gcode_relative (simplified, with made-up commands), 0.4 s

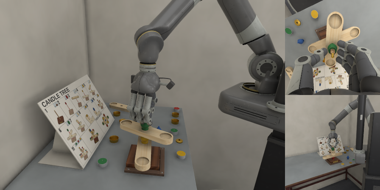R 311 432 204, -1 1 -100, -28 96 2, 31, tips 0 -28 176, 30 23 178, 0 26 179, -30 23 178. Base. Camera -168 933 544, 66 -66 -34, -70 -71 3

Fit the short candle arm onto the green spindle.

G91 G1 X24.6 Y-0.6 Z54.0 A0.0 B0.0 C0.0 S61.4
M100 (thumb) 0.0 -16.3 -0.1
M100 (index) 0.0 19.2 0.0
M100 (middle) 0.0 15.9 -0.1
M100 (ring) 0.0 18.5 0.0
